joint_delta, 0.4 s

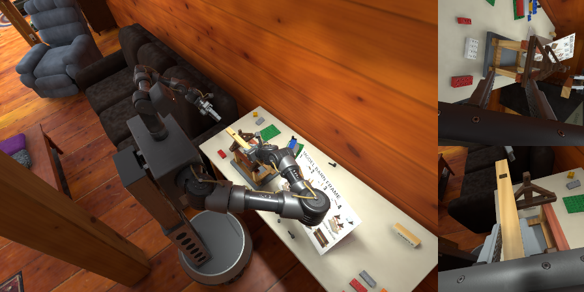R joints 76 43 -91 126 -34 1 -107, 398 -34 1071, -6 82 -57, 100 6 -2, 28. L joints 70 82 -104 119 -18 17 -52, 406 313 1000, 28 -77 -57, -3 -60 80, 49. Torso joints 840. Base. Camera 36 -739 2105, 19 61 -77, 85 -50 -19

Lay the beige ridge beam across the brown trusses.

R519443513405485537491472 L501500500502499499501500 B500500500
